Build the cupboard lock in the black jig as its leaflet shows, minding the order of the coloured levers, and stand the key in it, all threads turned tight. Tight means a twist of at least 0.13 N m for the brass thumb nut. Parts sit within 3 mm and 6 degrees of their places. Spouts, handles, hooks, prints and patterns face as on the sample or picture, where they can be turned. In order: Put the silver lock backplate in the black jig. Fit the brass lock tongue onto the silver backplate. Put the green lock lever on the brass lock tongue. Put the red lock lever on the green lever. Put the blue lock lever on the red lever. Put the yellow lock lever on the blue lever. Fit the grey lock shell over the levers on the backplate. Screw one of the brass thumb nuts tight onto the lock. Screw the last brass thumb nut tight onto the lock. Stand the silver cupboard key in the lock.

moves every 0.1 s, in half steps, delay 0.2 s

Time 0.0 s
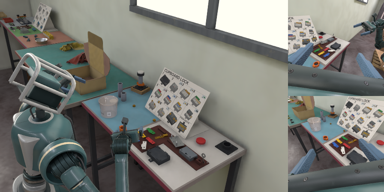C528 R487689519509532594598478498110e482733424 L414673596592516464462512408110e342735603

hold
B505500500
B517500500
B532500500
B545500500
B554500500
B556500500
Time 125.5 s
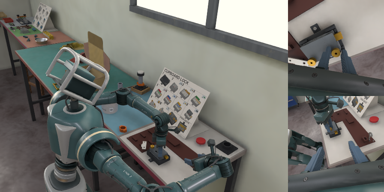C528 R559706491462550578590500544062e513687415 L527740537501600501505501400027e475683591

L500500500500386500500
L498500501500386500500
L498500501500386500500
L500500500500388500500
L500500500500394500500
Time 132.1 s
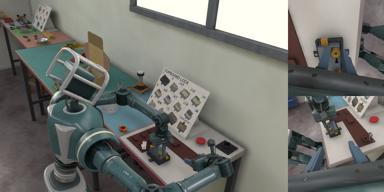C528 R559706491462550578590500544062e513687415 L527741537501600500409501458027e475684592

L500500500501384502500
L500500500500384500500
L500500500502390499500
L500500500500412500500
L500500500500442500487
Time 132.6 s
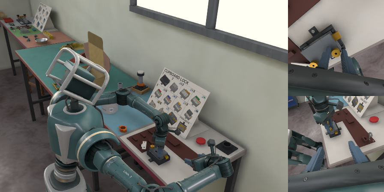C528 R559706491462550578590500544062e513687415 L527741537501600501492501400027e475683591

L500500500500470500500
hold
hold
L500500500500504500500
L500500500500516500493
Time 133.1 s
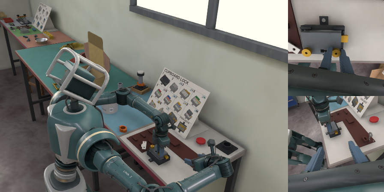C528 R559706491462550578590500544062e513687415 L527741537501600501539500408019e475683591

L500500500500534500504
L500500500500562500500
L500500500500584500500
L500500500500594500500
L500500500500598500500
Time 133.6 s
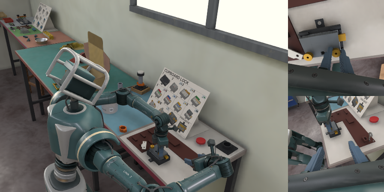C528 R559706491462550578590500544062e513687415 L527741537501600501514501401019e475683591

L500500500500598500500
L500500500500598500500
L500500500500598500500
L500500500500592500500
L500500500500574500500
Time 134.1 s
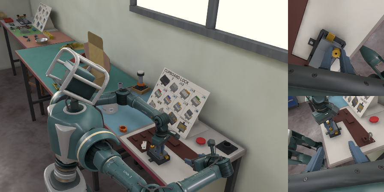C528 R559706491462550578590500544062e513687415 L527741537501600501432501427019e475683591

L500500500500550500500
L500500500500526500500
hold
hold
L500500500500518500500
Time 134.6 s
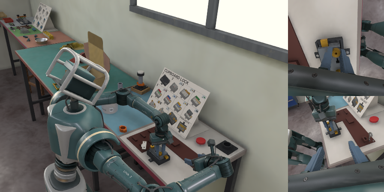C528 R559706491462550578590500544062e513687415 L527741537501600501403501476019e475683591

L500500500500542500500
L499500498500572500500
L499500498498596501500
L500500500498608501500
L500500500500608500500
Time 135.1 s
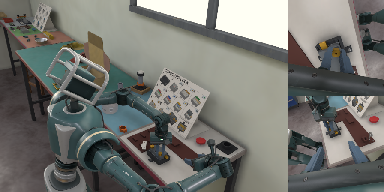C528 R559706491462550578590500544062e513687415 L527741537501600501400501506019e475683591

L500500500500588500500
L500500500500560500500
L500500500500532500500
hold
hold
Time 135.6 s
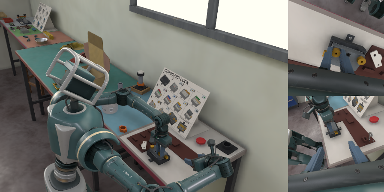C528 R559706491462550578590500544062e513687415 L527741537501600501436500576020e475684591

L500500500500516500500
L500500500500536500500
L500500500500562500500
L500500500500578500500
L500500500500568500500
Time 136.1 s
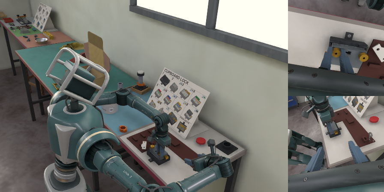C528 R559706491462550578590500544062e513687415 L527741537501600501450500586019e475684591

L500500500500550500500
L500500500500528500500
L500500500500512500500
hold
hold
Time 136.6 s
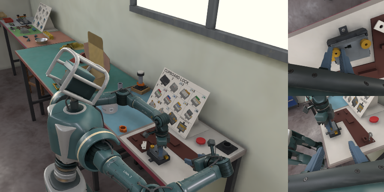C528 R559706491462550578590500544062e513687415 L527741537501600501496499600018e475684591

R507504510497498499468 L500500500500504500510
R512510523494496496500 L500498500500502500509
R524518544489492494500 L498488501
R534528562483488492500 L497474503499498503500
R546536583477484488500 L495452509499488507500
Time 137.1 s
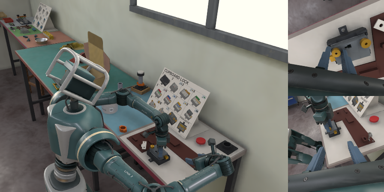C528 R561707493461552576589500545053e515688417 L527741536501600501498499600027e475684591

R551542595474482485500 L490434517500478511500
R554544601472482482500 L485420524499468513500
R555546600474482481500 L481416530497458517500
R552546593477484482500 L472428541491442524500
R546546583482486484500 L465446550485430531500e479484551
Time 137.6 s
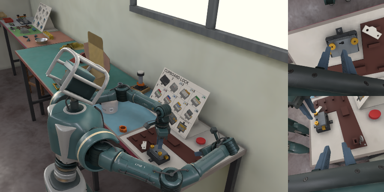C528 R572717514458570558582501558030e532690444 L525727540494600500483499599027e474677592

R536548565489492490500 L462462556480420533500e465490575
R527546545495496494500 L461474559476416530500e452506594
R517542523 L459484560472414526500e437524609
R508532512499500498500 L459492560468416521500
R503518503 L461498559465416515500
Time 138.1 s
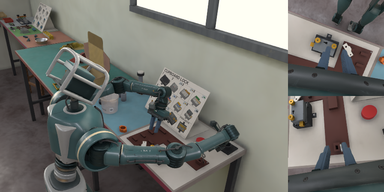C528 R583729534461581543575502566030e537688477 L516713553477594475426500568027e467673609

L461500559463416510500e378558609
R500502500 L461502559462416504500
L459504560462414499500
L460506557464418492500
L462510556466422489500
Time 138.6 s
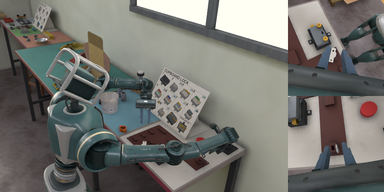C528 R584734535461582542575501566030e537690480 L505713569504576435400501495027e437686638

L470512546474436485500
L477516537481448487500
L485514524487464490500
L491510515491478495500
L497506508497492497500
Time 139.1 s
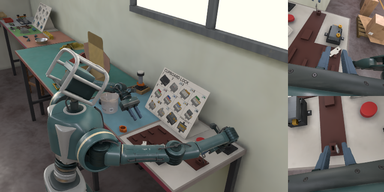C528 R584734535461582542575501566030e537690480 L496715582554554436423501436027e398693647

hold
hold
hold
R498506501
R497514503
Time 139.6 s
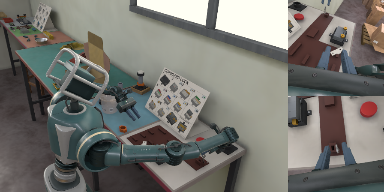C528 R584734535461582542575501566030e537690480 L495716584562550439430500429027e391693647

R497522503
R497524503
R499522503
R500518500
hold
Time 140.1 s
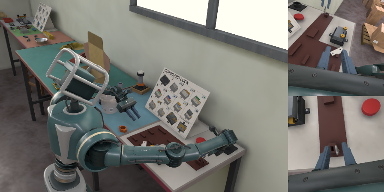C528 R583738536461582542575501566030e537692480 L495716584562550439430500429027e392693647

hold
hold
R500500500500500500470
hold
hold
hold
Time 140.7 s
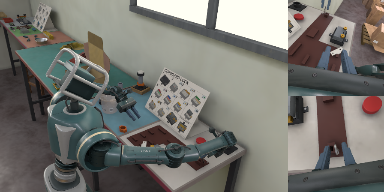C528 R583740536461582542575501566025e537693480 L495716584562550439430500429027e392693647

hold
hold
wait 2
R500490500
R500478500
R500468500
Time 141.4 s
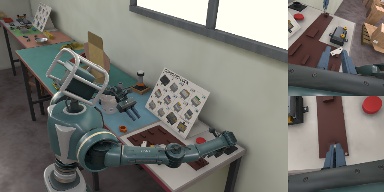C528 R583740536461582542575501566004e537693480 L495716584562550439430500429027e392693647

R496464502
R486456502500502500500e505480467
R473450503
R456452504500502500500
R436454509500502500500
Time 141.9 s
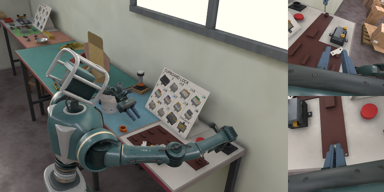C528 R582732536462582542575501566003e537689476 L495716584562550439430500429027e392693647

R413464512501504502500
R396476513501504502500
R388488515501504502500
R387494517501506502500
R387500517501506502500
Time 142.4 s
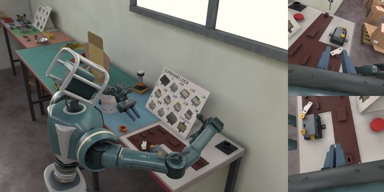C528 R563721539464582543578501563003e536689458 L495716584562550439430500429027e392693647

R386502515501504502500
R393506515500504500500
R405510514500504500500
R426516511
R447522508501502502500e498504495
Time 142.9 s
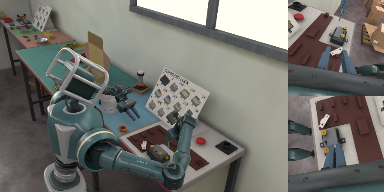C528 R534721543466582545581501559003e533690447 L495716584562550439430500429027e392693647

R469524505e498500496
R486522502
R494514501
hold
hold
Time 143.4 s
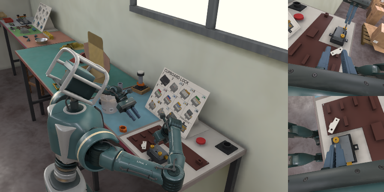C528 R521726545466582546582501557003e532691445 L495716584562550439430500429027e392693647

hold
R502504499500500500509
R502510499
R502514499
R501514502
R501518502
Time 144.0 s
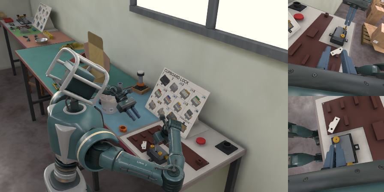C528 R521728545466582546582501557004e532692445 L495716584562550439430500429027e392693647

R500520500
R500520500
R500518500
R500512500
R500506500
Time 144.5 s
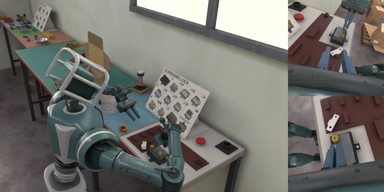C528 R521733545466582546582501557004e532694445 L495716584562550439430500429027e392693647

hold
hold
R499502498500500500514
hold
R500502500
hold
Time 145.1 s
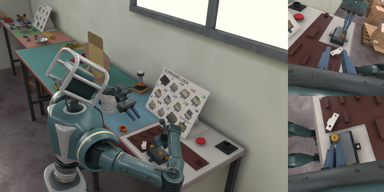C528 R521735545466582546582501557006e532694444 L495716584562550439430500429027e392693647

hold
hold
R500492500
R500482500
R503466497
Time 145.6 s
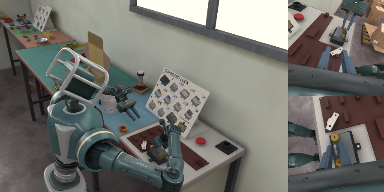C528 R521735545466582546582501557018e532694444 L495716584562550439430500429027e392693647

R509450490503500501500
R515434480503502503500
R524426470507504506500
R537432455512506508540
R550448436518508512540
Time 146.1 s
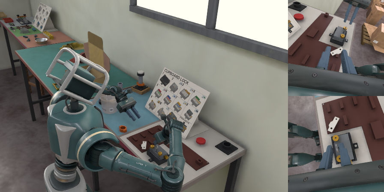C528 R523724542466581548582501557018e531691442 L495716584562550439430500429027e392693647

R561468420522508514540
R567484415524510514540
R567498415524510514540
R565504419524510514540
R556510429520508511540
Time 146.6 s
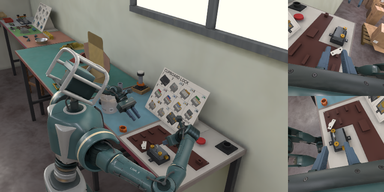C528 R536712525462568563586501551045e522690426 L495716584562550439430500429027e392693647

R548516439517506508540
R535518456511504506538
R523518472506504504500
R511514486503502503500
hold
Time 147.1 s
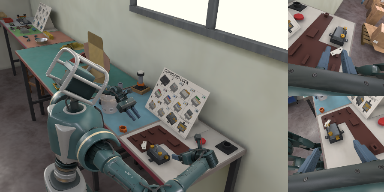C528 R550715507461552576589501545090e514690417 L495716584562550439430500429027e392693647

hold
R500500500
hold
L497500503501500502500
L492498512504504505500
L484496527510508509500
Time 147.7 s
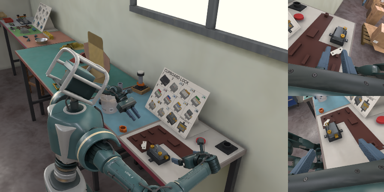C528 R552716505461550577590501544110e514690416 L495716584562550439430500429027e392693647

L471492543515514515500
L460488562522520521500
L449486582530526524500
L440486592536530526500
L436486598539532524500e503472503
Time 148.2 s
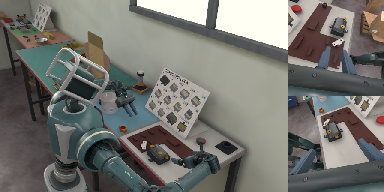C528 R552716505461550577590501544110e514690416 L489715593550563440423500436027e390690647

L435486599539532524500e505474502
L435490599540532522500e502478499
L435494601539530518500
L434496602537530514500
L435500601535530511500
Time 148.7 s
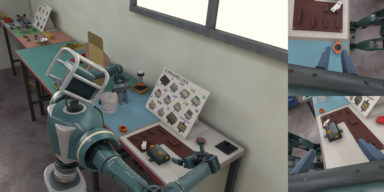C528 R552716505461550577590501544110e514690416 L473711619519588457408500460027e390684647

L435506601532528508500
L436510603528528505500
L437514600524528505500
L441520590521524504500
L452526574516518502500
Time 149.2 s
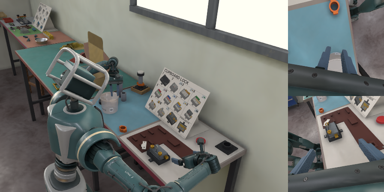C528 R552716505461550577590501544110e514690416 L456712646503598483401501486027e383682646

L466534552512514501500
L485544526504508500500
L495548509500502500500
L499540503
L500532500498500501500
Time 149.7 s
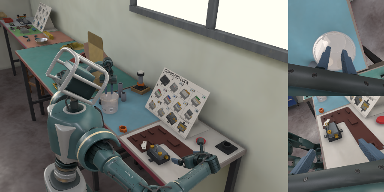C528 R552716505461550577590501544110e514690416 L445719663500600494400500501027e376684643

L502526499497500499500
L502524499
hold
hold
L500500500496500502500
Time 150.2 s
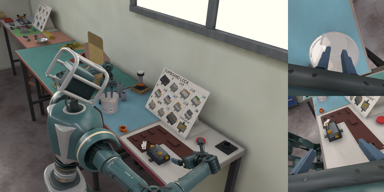C528 R552716505461550577590501544110e514690416 L445725663501600493400501501027e374684643

L500480504495500502500
L500468520494500501500
L502468539492500501500
Re499500498 L501482567489500500500e541490513
L503494591487500499500
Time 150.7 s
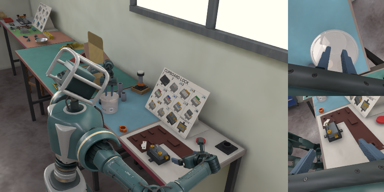C528 R552716505461550577590501544110e514690416 L445722665499600491400499502027e377684644

L500502594487500499500
L502510582489500500500
L501530556489500500500
L500550529487500501500
L500562509487500501500
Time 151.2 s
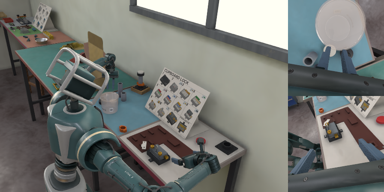C528 R552716505461550577590501544110e514690416 L445720686499598479400499501027e392683647

L500564500489500500500
L499562494491500500500
L500558491491500500500
L500552489491500500500
L501542487494500501500
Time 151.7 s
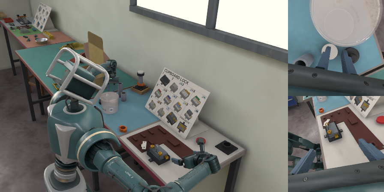C528 R552716505461550577590501544110e514690416 L445735689498595468400498502027e399687647

L499526478
L500510471
L500502470
L500500470
L500500470
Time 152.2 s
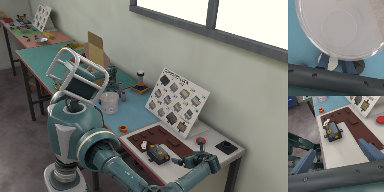C528 R552716505461550577590501544110e514690416 L445745684498593464400498502027e396691647

L500500470
L499502468
L499502468
L500500471
L502498479
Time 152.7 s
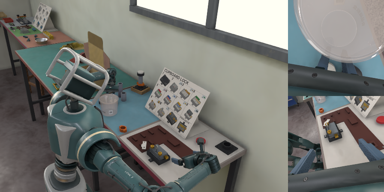C528 R552716505461550577590501544110e514690416 L445745675498593464400498502027e389691646

L500494496
L499486512
L501472522
L502458525502500499500
L502440519509500500500
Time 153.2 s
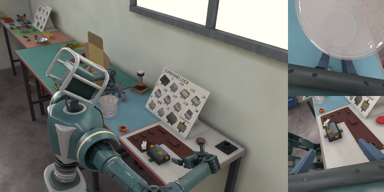C528 R552716505461550577590501544110e514690416 L445744672498593464400498502027e386691646

L499424512515500500500
L498412505515500500500
L501412502513498501540
L504428485507492501540
L506448464498486501540
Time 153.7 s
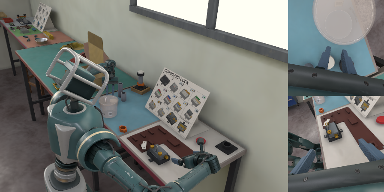C528 R552716505461550577590501544110e514690416 L445726677499596472400499501027e387686646

L507462438488478499540
L511470416481470497540e467494490
L513472402476464495540e460494489
L516470394473460492540e452496486
L516470392473460492537
